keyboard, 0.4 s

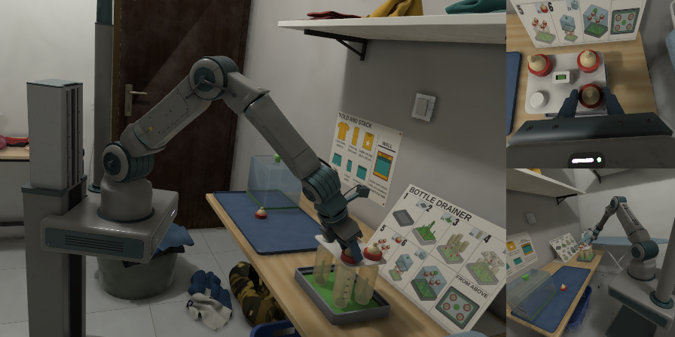R 306 451 888, 53 82 23, 39 1 -92, 45. Base. Camera 625, 4 29 96, 99 -12 0

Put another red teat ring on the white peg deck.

> z14
